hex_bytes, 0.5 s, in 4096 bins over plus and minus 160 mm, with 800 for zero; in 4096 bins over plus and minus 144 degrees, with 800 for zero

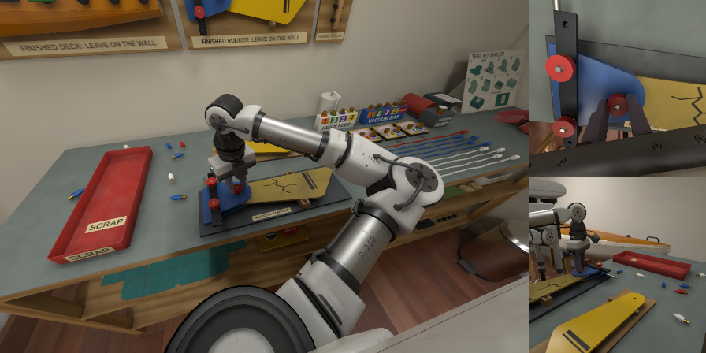R -81 395 352, 0 100 0, 80 0 60, 27. Base. Camera 473, 0 71 71, 100 0 0

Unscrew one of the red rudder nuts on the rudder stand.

8047FD7FF8018006E9A7F800800800
